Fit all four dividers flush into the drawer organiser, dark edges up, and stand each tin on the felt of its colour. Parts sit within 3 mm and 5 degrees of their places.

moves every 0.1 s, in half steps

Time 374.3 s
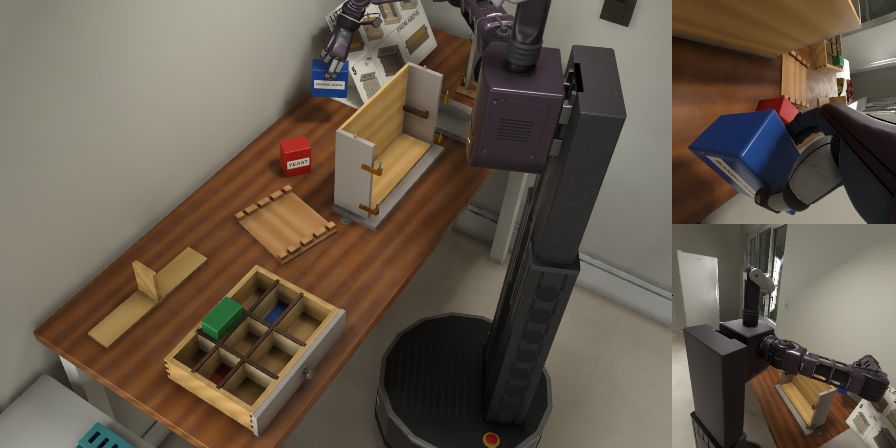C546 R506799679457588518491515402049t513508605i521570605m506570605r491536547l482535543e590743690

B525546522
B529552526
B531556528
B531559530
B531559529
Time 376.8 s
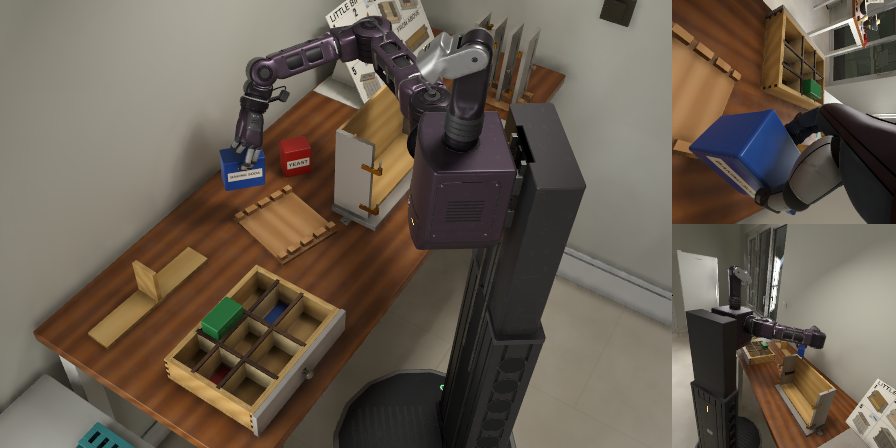C546 R458798588454589503524515404049t513508605i521570605m506570605r491536547l482535543e532743630

R533498387500472498500
R533498387500472500500
R533498387500472498500e459496483
R534498389500472498500
R533496387500472498500
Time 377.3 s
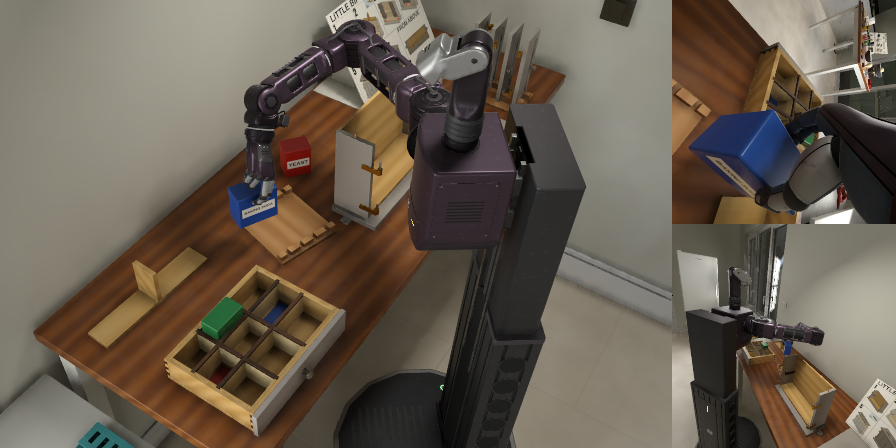C546 R466798560456589492546515413049t513508605i521570605m506570605r491536547l482535543e523743626

R532498390500472500500
R531498388500472498500
R533498387500472498500
R533498387500472498500
R534500389500472500500e431500434
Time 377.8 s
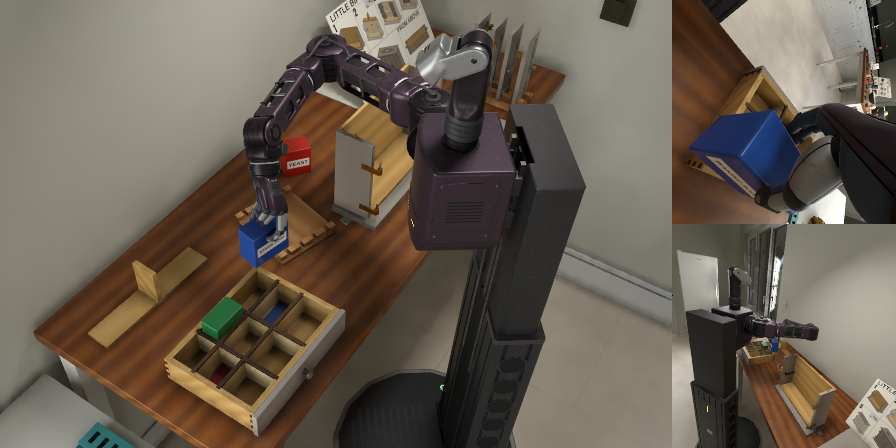C546 R474798532460590482566515426049t513508605i521570605m506570605r491536547l482535543e507745614

R532508392500472500500
R530516401500474500500
R526532418500478498500
R519542440500486498500
R511542467498492500500
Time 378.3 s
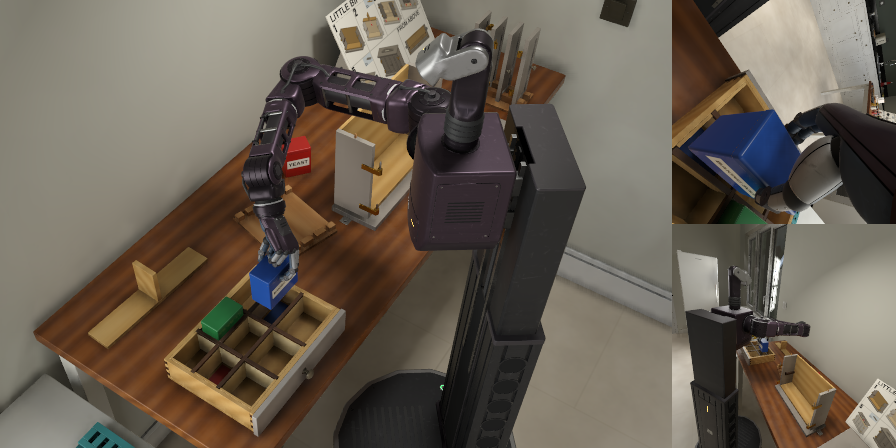C546 R480805512465590476578514439049t513508605i521570605m506570605r491536547l482535543e493749598

R505532486
R503516497
R504506499
hold
hold
hold
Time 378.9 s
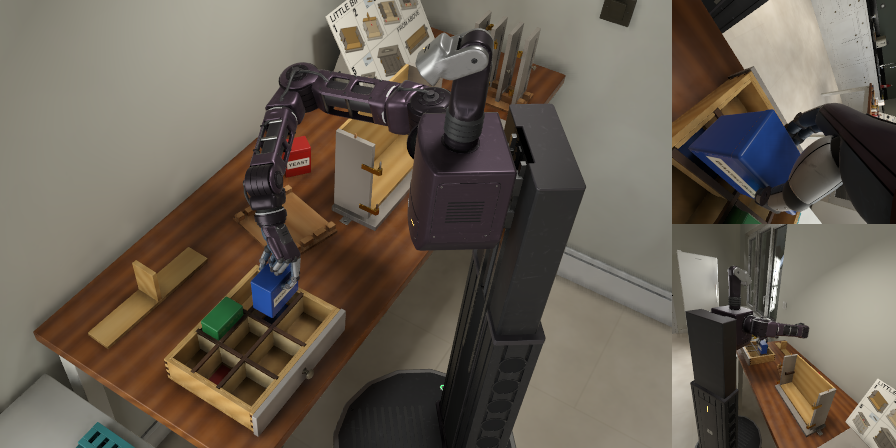C546 R480808511464590475579514440049t513508605i521570605m506570605r491536547l482535543e493752596

hold
hold
R502498500
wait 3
R501502498
R501504496
R501508496
R501508498
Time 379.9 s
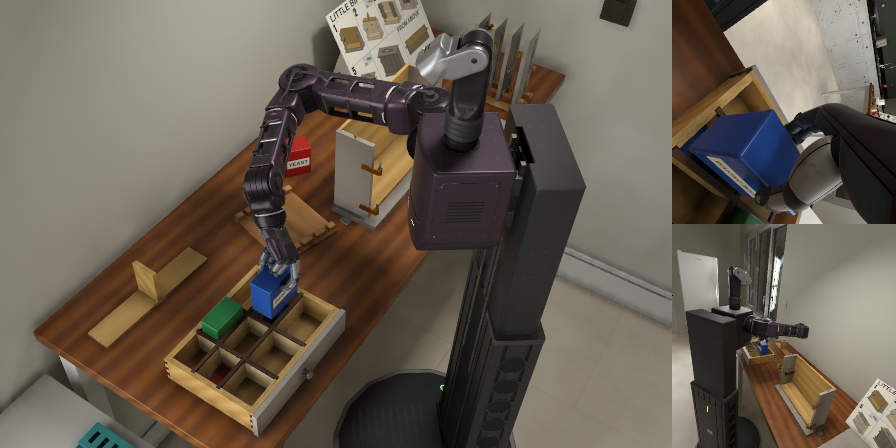C546 R480810511464590475579514440049t513508605i521570605m506570605r491536547l482535543e493753596

R502510500
R502510500
R501510498e500500500
R503508497e500500500
R503508497e500500498
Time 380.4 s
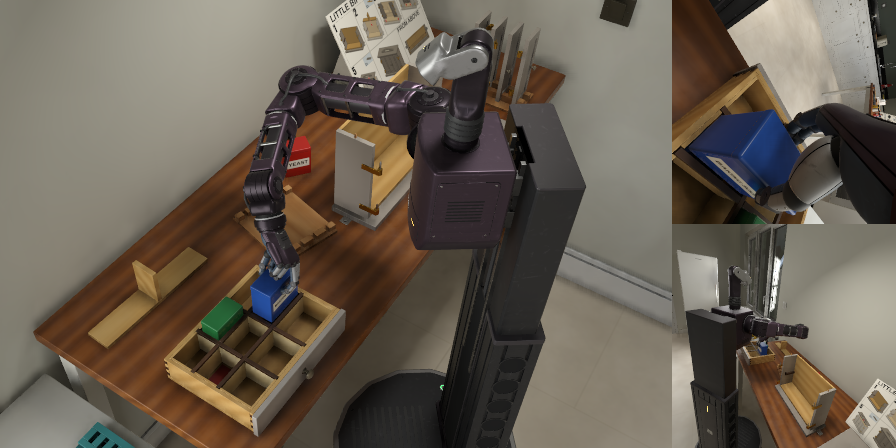C546 R480812511464590475579514440049t513508605i521570605m506570605r491536547l482535543e493754596

R501510498
R501506498
hold
hold
hold
R504502499
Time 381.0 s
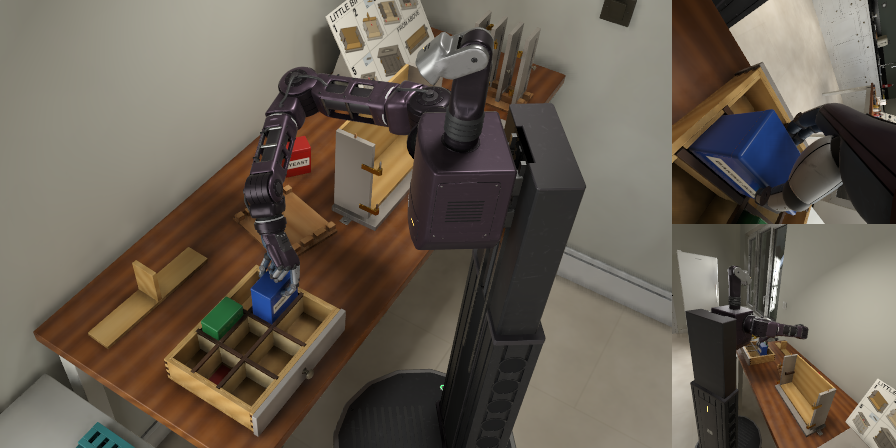C546 R480814511464590475579514440049t513508605i521570605m506570605r491536547l482535543e493755595

R504506499498500500500
R503524497
R501540498
R501550498
R502548500
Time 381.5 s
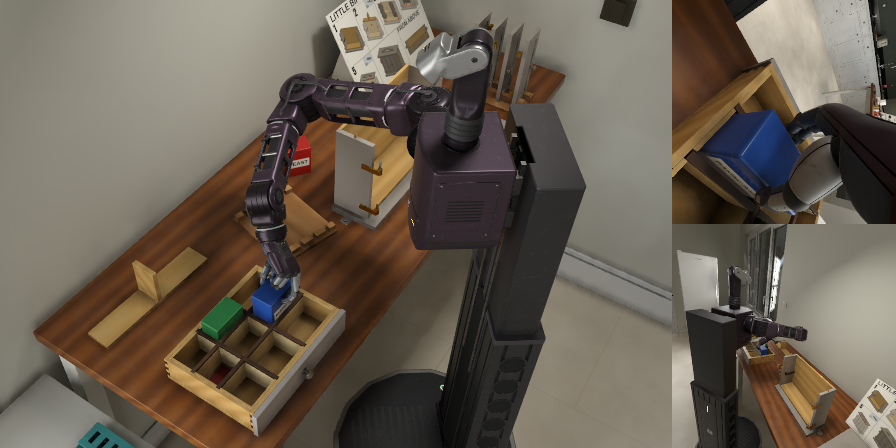C546 R480820511464590474579514440049t513508605i521570605m506570605r491536547l482535543e494759595

R502536500
R502524500
R503510497
hold
hold
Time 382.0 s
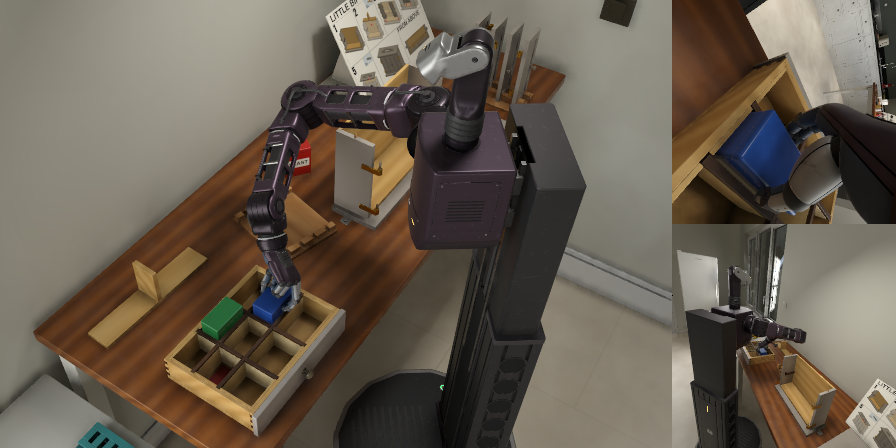C546 R480827511464590474579514440049t513508604i520569605m506570605r491536547l482535543e494762594

hold
R500502498t500508500i499496500m500497500
Rt500501500i500500501m500500501
Rt500498500i500502500m500502500
Rt500496500i500504500m500504500
R501502498t500492500i500510500m500509500r500500501l500500501
Ri500511500m500507500r501497503l500499503
Rt500496500i501512500r500499505
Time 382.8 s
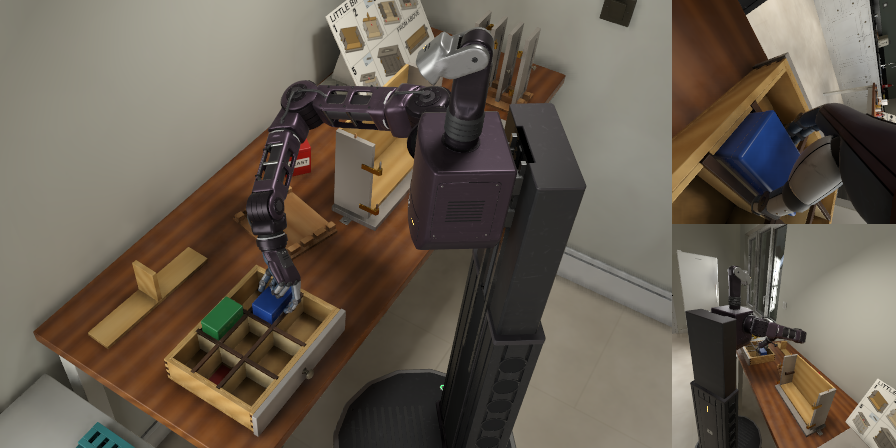C546 R480827511464590474579513440065t513500605i520577606m506578606r491535548l481535544e494763594

Ri500504500r500499503l501499504
Rt500501500i500499500r500500502l500500503
Ri500497500r500500502
R502496500
R500492498i500499500r500500502l500500501
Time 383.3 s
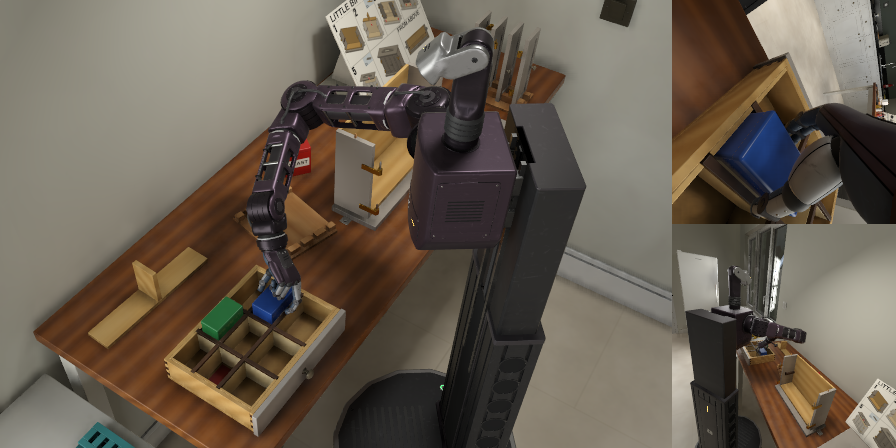C546 R480827511464590474579514440067t513500605i520579605m506579605r492534553l481534548e494763594

R500486498r500500502
R501478498
R503464505500502500500r500500502e499474513
R504444518500504500500
R504442542500506502500l501499501
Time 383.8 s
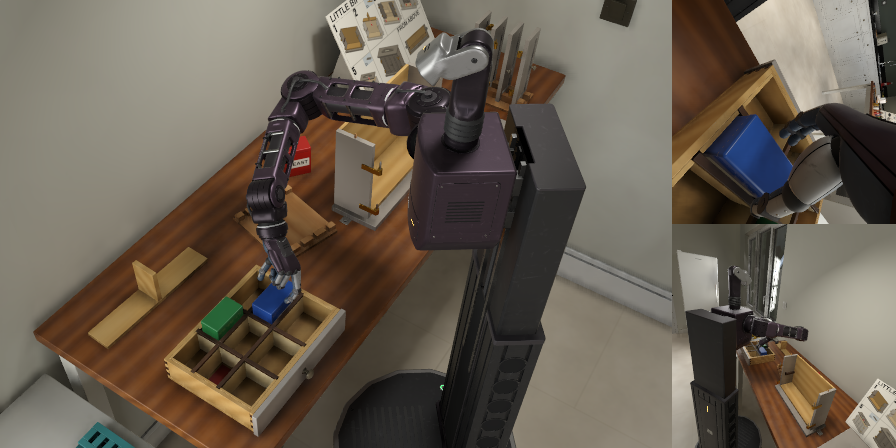C546 R480818513464590474578514438067t513500605i520579605m506579605r492534556l481534549e494758596

R506456570500510500500
R508476595500514500500
R507488607500516500500
R509496609500518500500
R507500609502518500500e582480571
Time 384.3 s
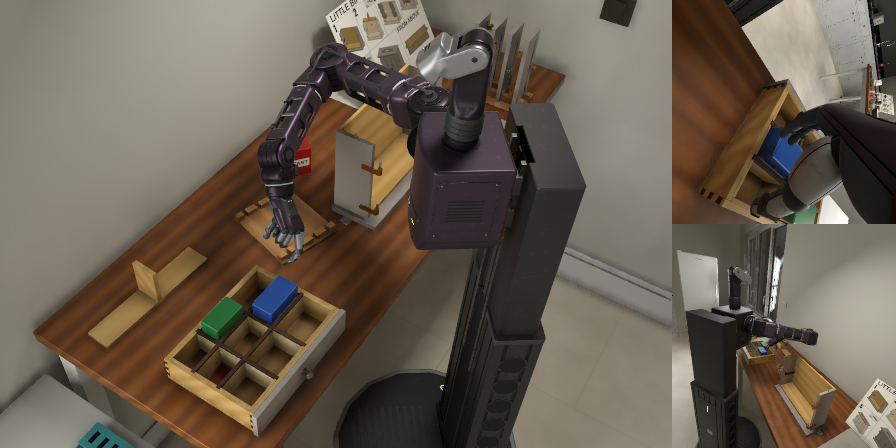C546 R481813535461589478570514430066t513500605i520579605m506579605r492534556l482533550e510752616

R508502611502518500500e584478562
R507502609500516502500e587482554
R508504611500516502500e590480549
R508502611500518500500
R508502611502518500500
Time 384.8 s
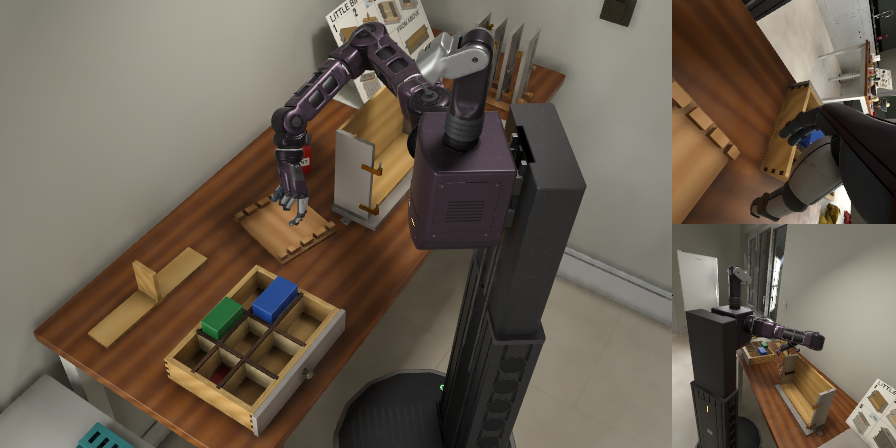C546 R483814567457589485557514419066t513500605i520579605m506579605r492534556l482533550e532747629

R507502609502516500500
R506502612502516501500
R505502610500518502500
R507502609500518500500
R507502609502518500500
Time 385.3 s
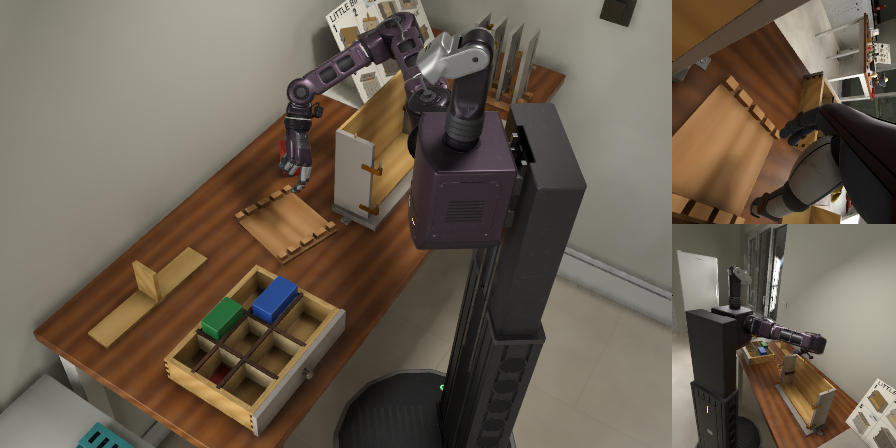C546 R485814595455589492545514412066t513500605i520579605m506579605r492534556l482533550e548743634

R505502610502518500500
R505502610502518500500
R505502610500516502500
R506504612502516501500
R505510601502516500500
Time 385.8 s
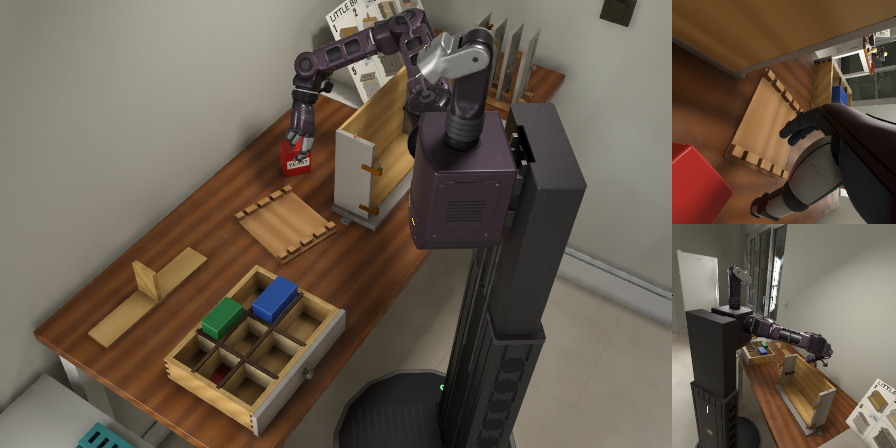C546 R486815621454589498533515407066t513500605i520579605m506579605r492534556l482533550e554741634

R505514591502516500500
R502518569502512500500
R501520541
R500518518502504500500
R501508504
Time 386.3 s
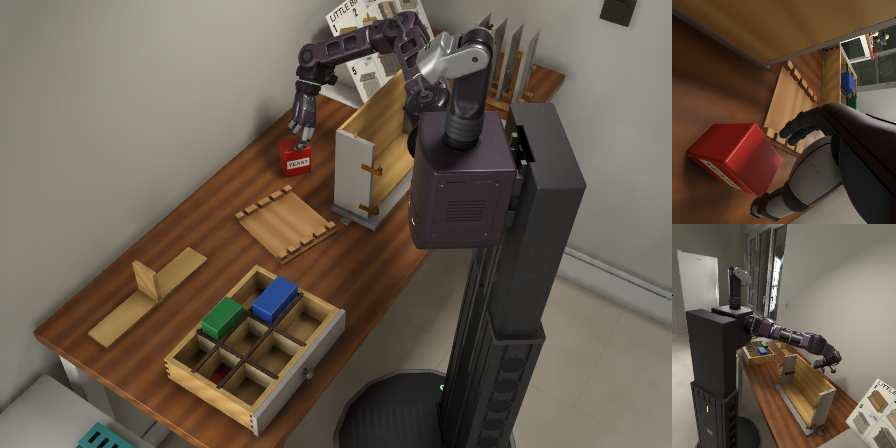C546 R487819637454589502525515404066t513500605i520579605m506579605r492534556l482533550e551743634

hold
hold
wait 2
R497500497
hold
hold
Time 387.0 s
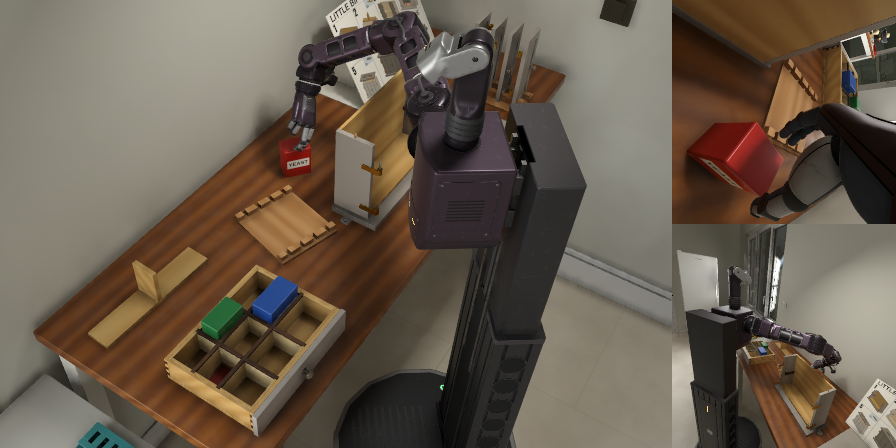C546 R487820637454589503524516404066t513500605i520579605m506579605r492534556l482533550e551743634

R499498496
hold
hold
R501508498
R500518498500498500500
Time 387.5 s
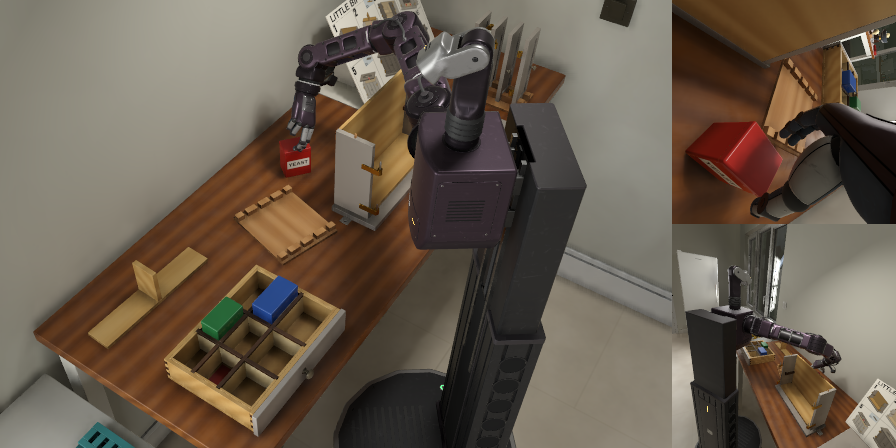C546 R486820637454589503524516404066t513500605i520579605m506579605r492534556l482533550e550743634

R500530498
R499538496499498502500
R499536496
R500524498
R501512498
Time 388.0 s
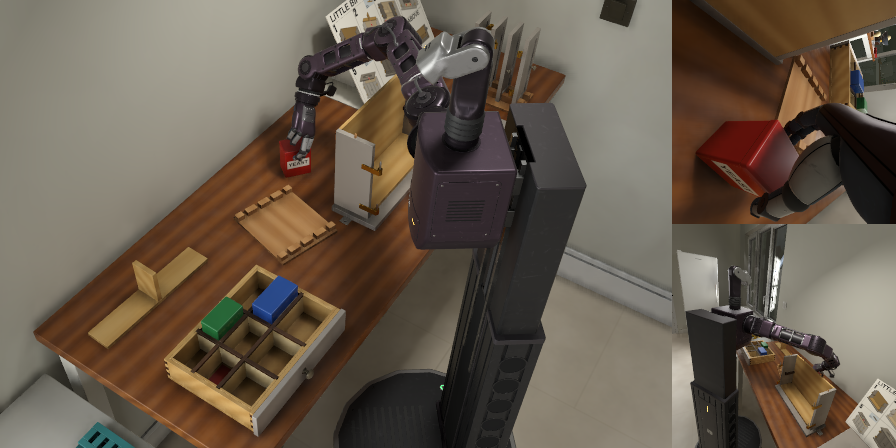C546 R486828637453588502525515404066t513500605i520579605m506579605r492534556l482533550e546746633

R501504498
hold
hold
Rt500505500i500495500m499495500
hold
R500498498m500495500
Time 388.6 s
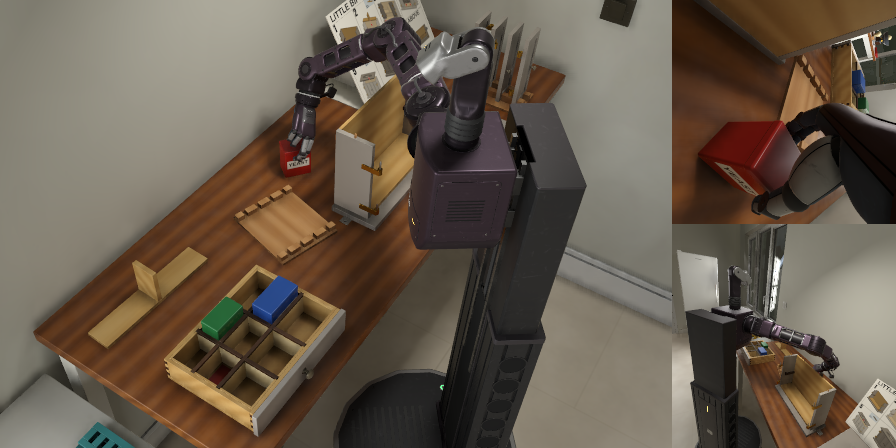C546 R486829637453588502525515404060t513503605i520575605m505575605r492534556l482533550e546747633

Rt500504500i500495500m500495500
Rt500504500i500495500m500495500
Rt500504500m500495500
Rt500501500i500495500m500495500
Rt500504500i500499500m500498500
Rt500510500i500496500m500496499r500500498l500500499
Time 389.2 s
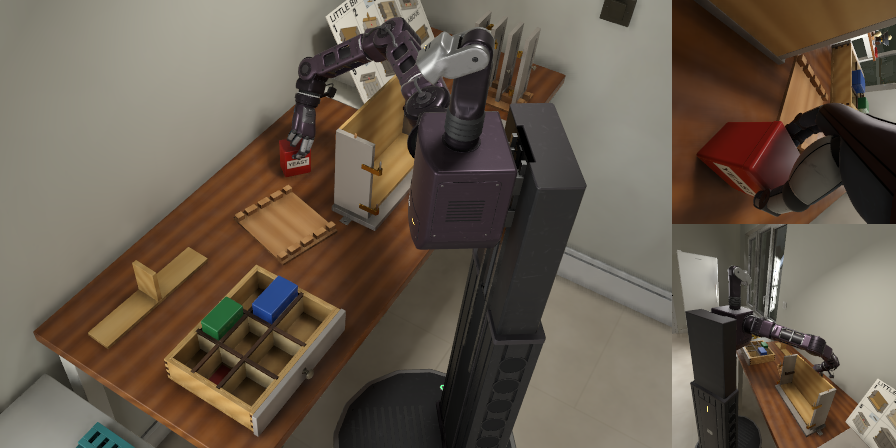C546 R486829637453588502525515404051t513506605i520570605m505570606r492534556l482533550e546747633

Rt500517499i499494500m500494499l500500498
R501496496r500500497l501500498
R501486496t501517498i499492499m500492498l501500498
R501470498t501516498r500500498l501500498
R501442498r500500498
R501416498r500500498l500500498
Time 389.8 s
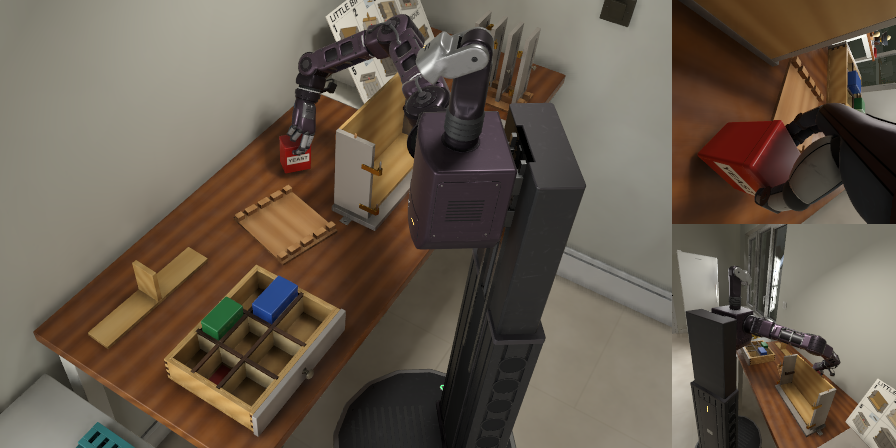C546 R486823637453588502525515404049t513508605i520570605m505570605r492534552l483533547e549744634

R501404498
R501402494498498500500r500500498l500500498
R496412474498496500500
R490426449500494500500
R485450417500492500500r500501498l500501499
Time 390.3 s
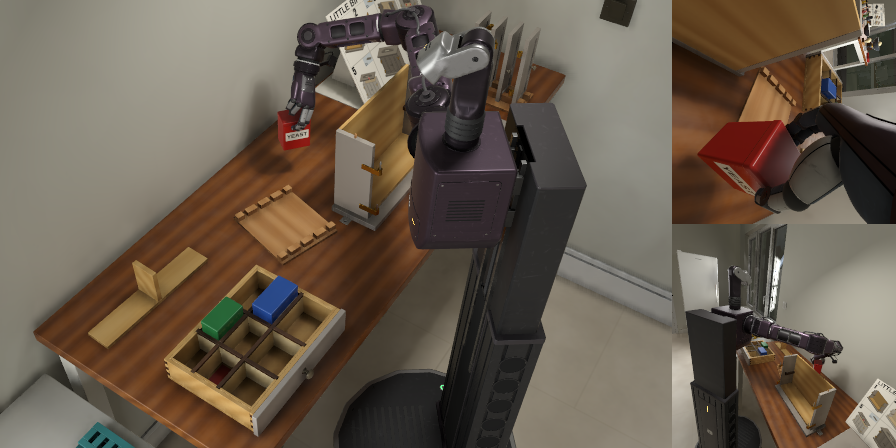C546 R486801632453588500527515405049t513508605i520570605m505570605r492533550l482533544e557739634

R480472396500488500500
R477486382500486500500
R476494378500486500500
R478498378498486500500
R478500380498486500500t499515499r500501499l500501499
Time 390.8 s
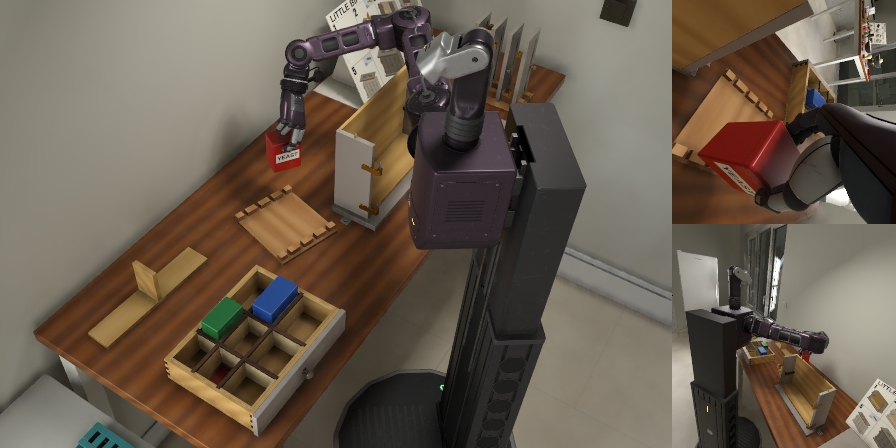C546 R481798607453588496536516408049t513508605i520570605m505570605r492534548l482534544e553740634

R478498380500486500500
R478498380500486500500
R476496378500486500500
R478498380500488500500t501516498i500493500r499501499
R478498380498488500500e416502475
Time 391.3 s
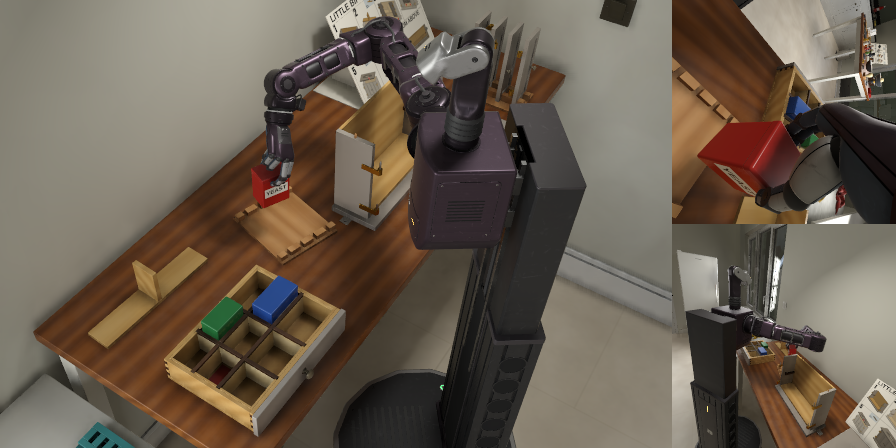C546 R474798575454588491548516414049t512508605i520570605m505570605r492535547l482535543e536745631

R478498378498486500500
R476496380500486500500
R478498382500486500500
R478498380500486500500
R480498379500486500500
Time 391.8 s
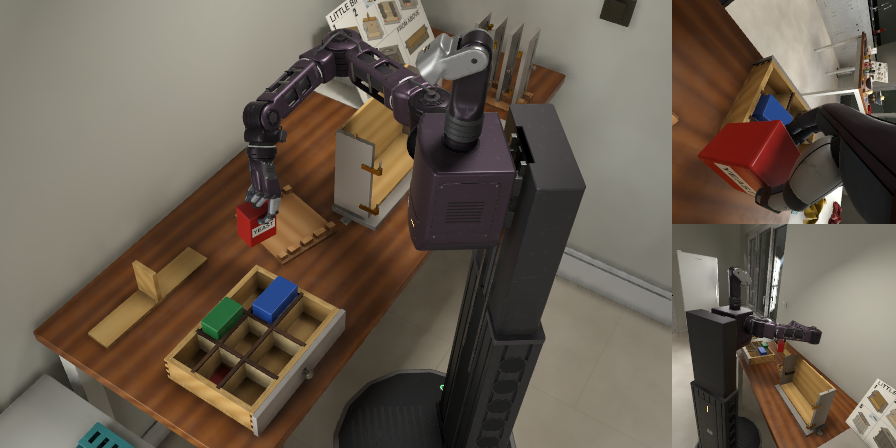C546 R468797545456588485558515420049t513508605i520570606m506570605r491536547l482535543e513747619

R480498379500488500500e417504425
R480496381499488502500e424502419
R480496379499486502500e428502412
R480498381500486500500e435504406
R478498380500486500500e441504399
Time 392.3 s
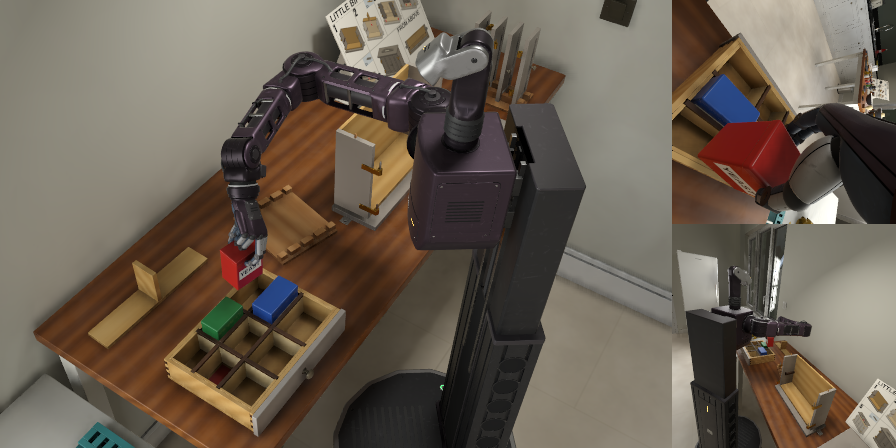C546 R463797515458589480567515427049t513508605i520570606m506570605r491536547l482535543e493748597

R478498380500488502500e448502391
R478496382499488502500e458504391
R480498381499486502500e467510386
R481504383498486500500e477512384
R481516392500488500500e487518384
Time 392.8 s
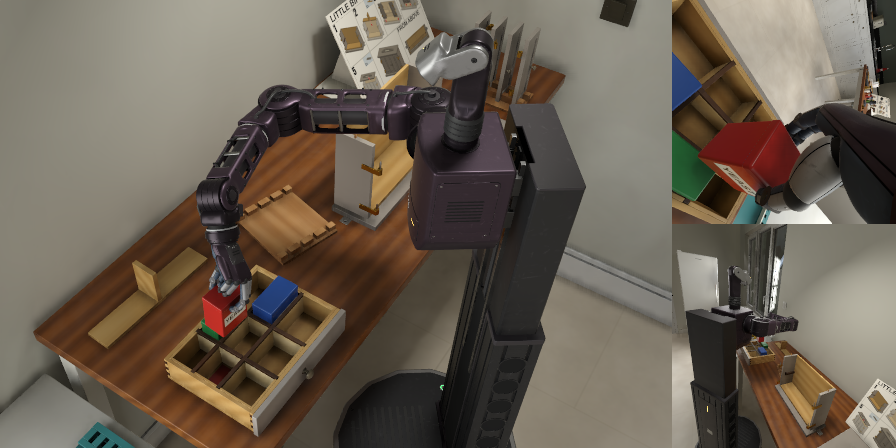C546 R457798485460588475575515435049t513508605i520570606m506570605r491536547l482535543e483749569

R483532410500490502500e497524400
R489544435500492502500e505528423
R496544464e506526454
R497536488e507520484
R500520500
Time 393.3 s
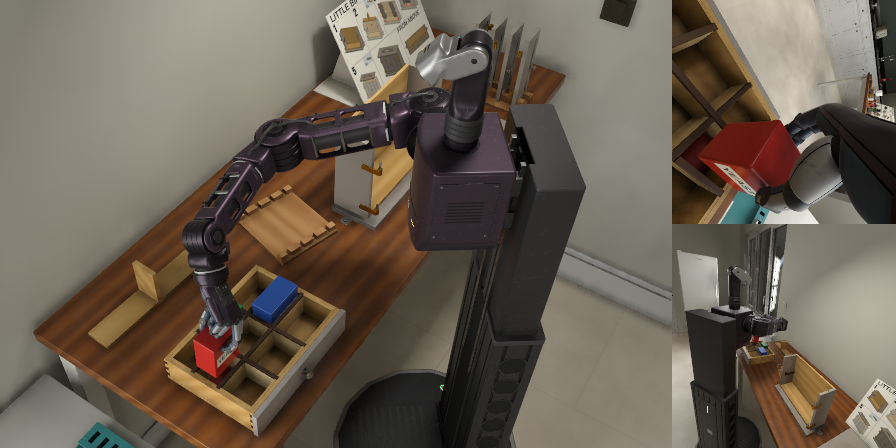C546 R454806470462589473578516440049t513508605i520570606m506570605r491536547l482535543e483755551

hold
hold
hold
hold
R504498501
R505498503
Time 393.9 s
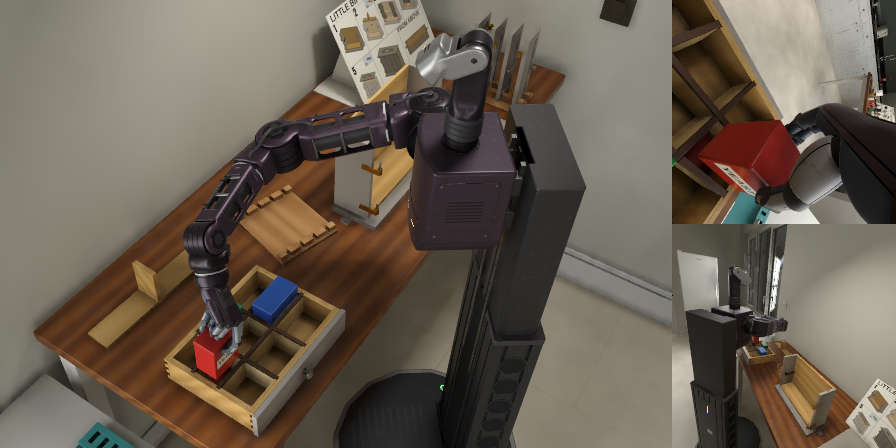C546 R454808471461588473578516440049t513508605i520570606m506570605r491536547l482535543e483756551

hold
hold
hold
R500502498500500498500
R498504499501500496500
R498504499503498495500
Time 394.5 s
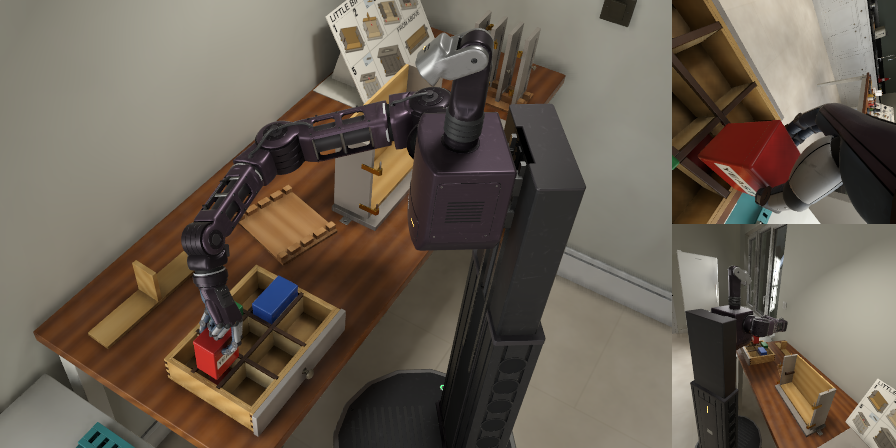C546 R454809471463589474578514440049t513508605i520570606m506570605r491536547l482535543e483756551

R498504499
R500506498501500498500
R502508500
R502508500
R502508500
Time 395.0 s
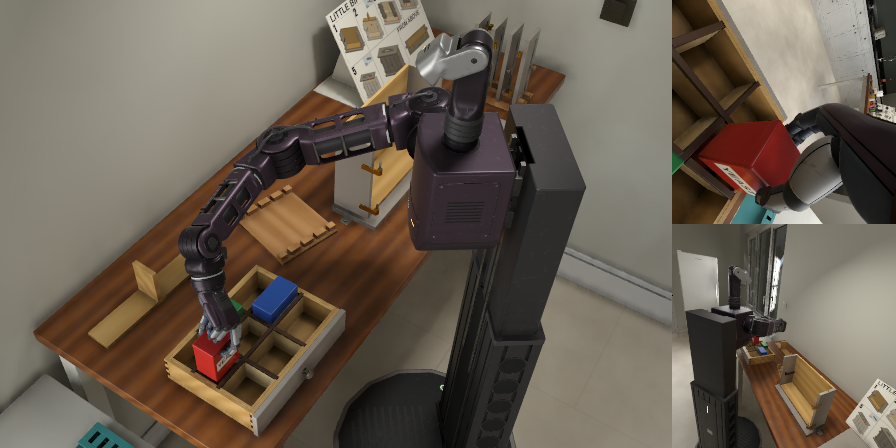C546 R453811471465590474579514440049t513508605i520570606m506570605r491536547l482535543e484758549

R502508500
R504510499
R504512499
R504512499
hold
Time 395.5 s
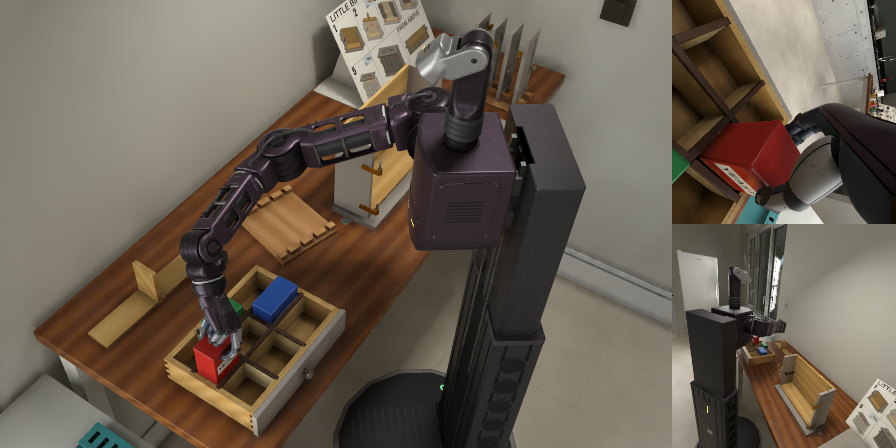C546 R454814471465590474579514440049t513508605i520570606m506570605r491536547l482535543e484759549

hold
hold
R501502498
R501508498
R501524498
R502538500
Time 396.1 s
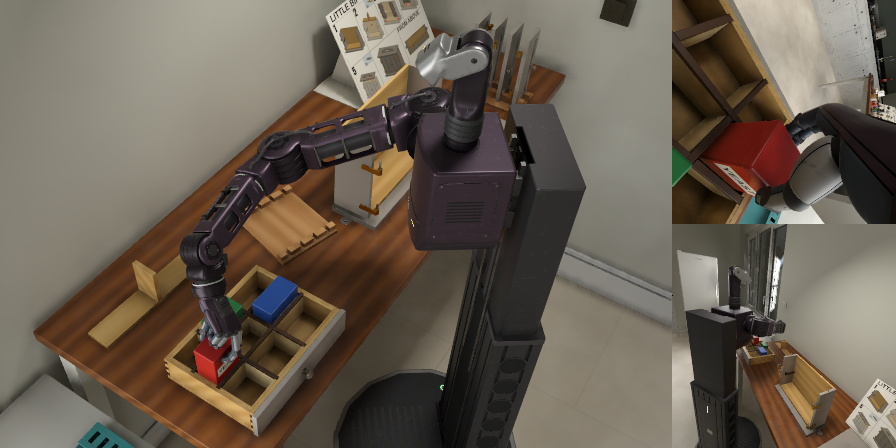C546 R453816471465590474579514440049t513508605i520570606m506570605r491536547l482535543e485761548

R502550500
R502548500
R504538499
R504522499
R502510500
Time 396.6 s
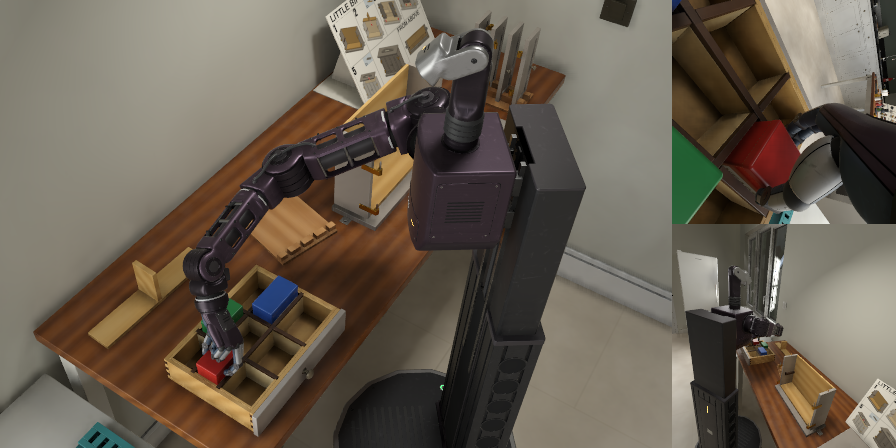C546 R454826471465590474579514440049t513508605i520570606m506570605r491536547l482535543e487767545

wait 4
Rt501508500i500496500m500496500
Rt501500500i500499500m500499500
Rt500498500i500502500m500502500
Rt500496500i500505500m500504500
Rt499494500i500508500m500508500r500500501l500500501
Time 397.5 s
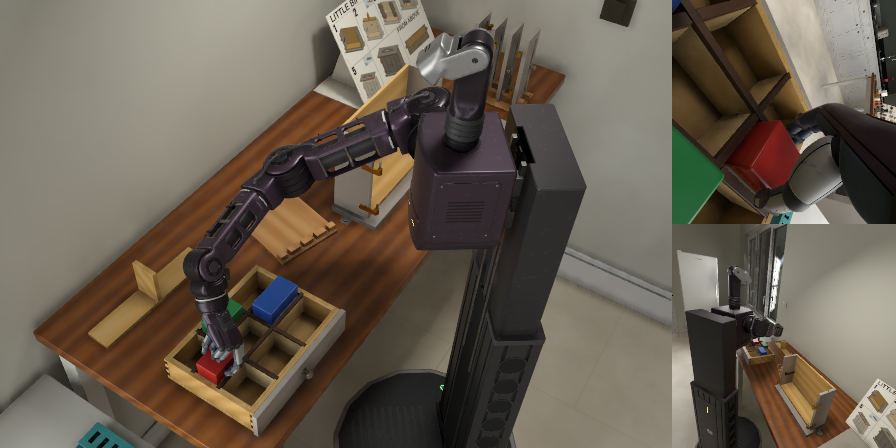C546 R454827471465590474579514440053t513505605i520571605m506572605r491536547l482535543e487767545

Ri500509500m500506500r501497503l501498502
Ri501510500r500498505l500498504
Rt500499500i501509499r500499503l500499503
Ri500501500r500500502l500500502
Ri500497500r500501503l500501503
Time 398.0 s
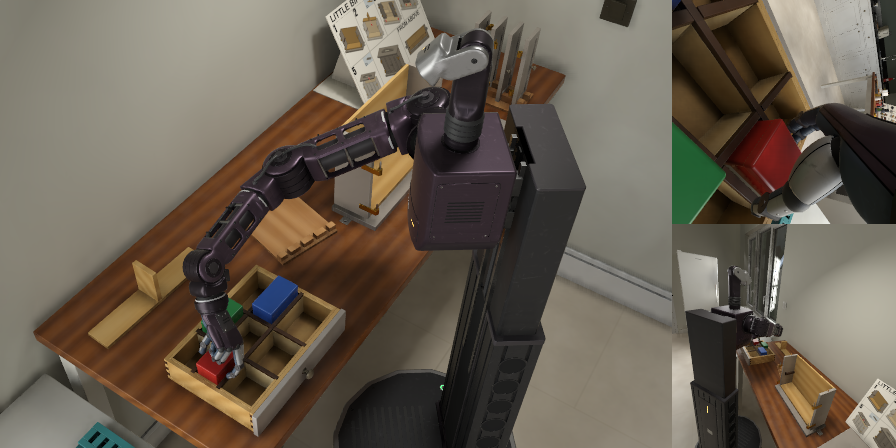C546 R453827471465590474579514440066t513500605i520581605m506578605r492534551l482533546e487767545

R502496500
R502494500r500501503
R502486500r500500502l500500501
R502478500
R502458501e487470513
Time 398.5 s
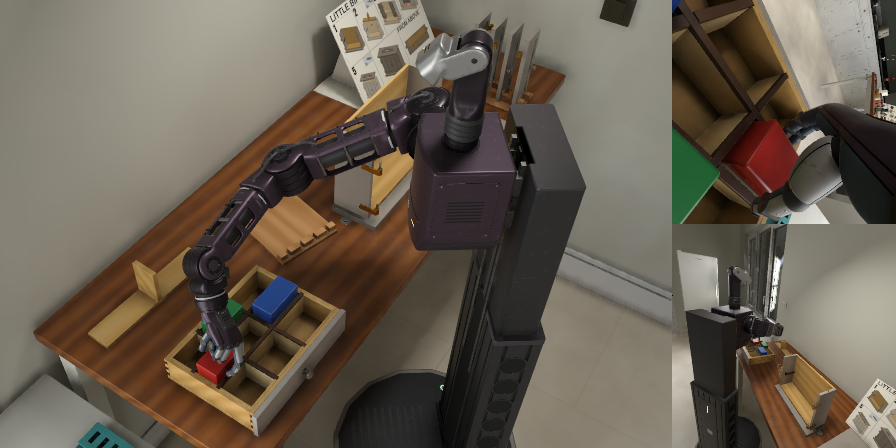C546 R453825471465590474579514440065t513501605i520578605m506578605r492534555l481534549e487766546

R502436501r500499501l501499501
R503424520
R501428549
R497440577
R497456591
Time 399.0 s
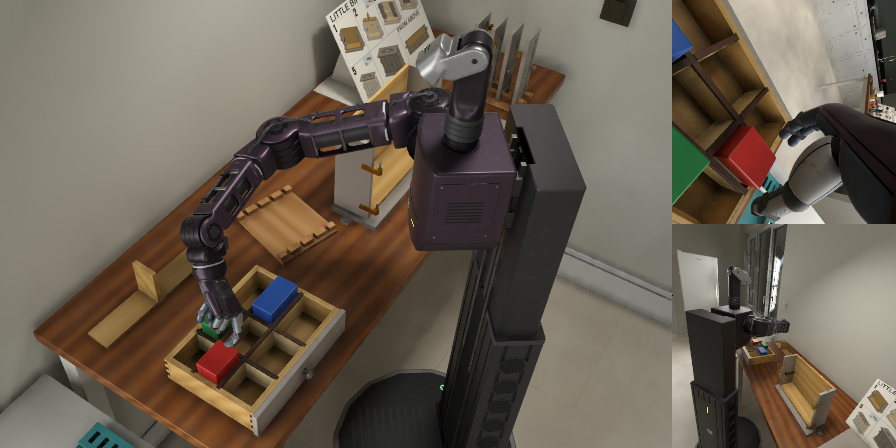C546 R453809480464590474579514440065t513501605i520578605m506578605r492534556l482533550e483757558

R497464591e504478587
R498470587500498498500e509478582
R500476570
R501484549
R500490527
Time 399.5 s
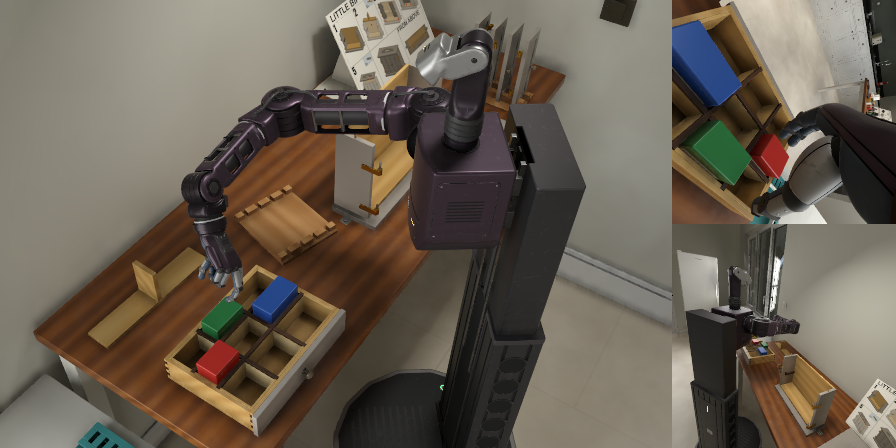C546 R452802499465590473579513441065t513501605i520578605m506578605r492534556l482533550e485753576

hold
R502498500
hold
hold
hold
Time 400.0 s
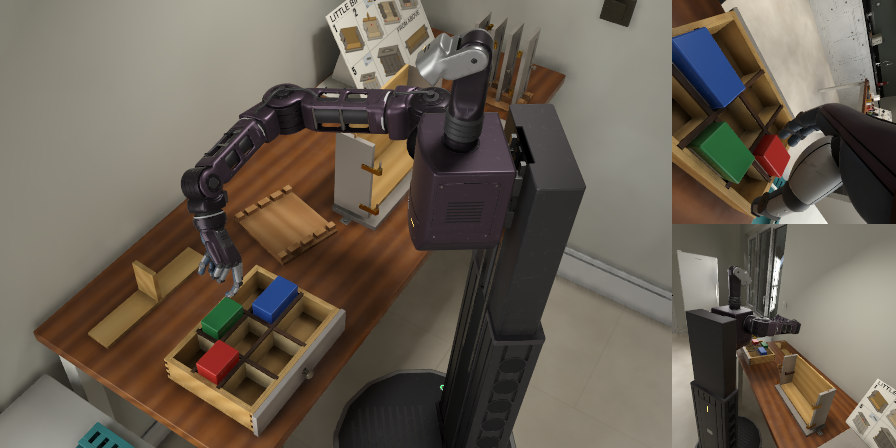C546 R452801501465590474579513441065t513501605i520578605m506578605r492534556l482533550e485752577

hold
hold
hold
hold
hold
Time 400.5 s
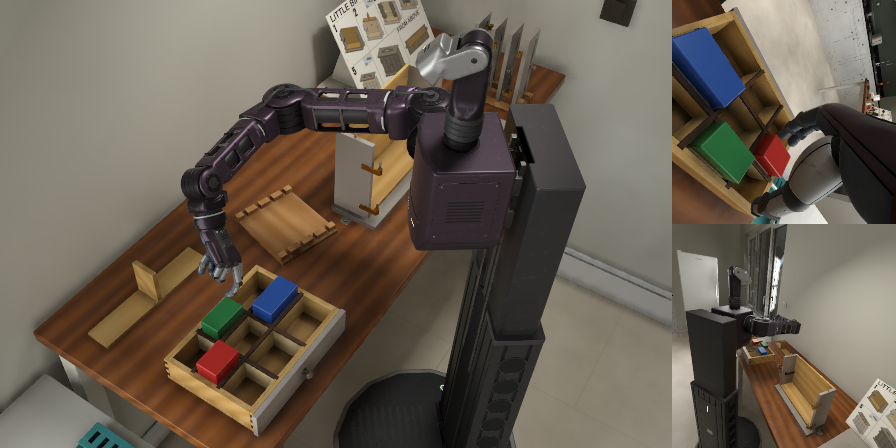C546 R452801501465590474579513441065t513501605i520578605m506578605r492534556l482533550e485752577

done
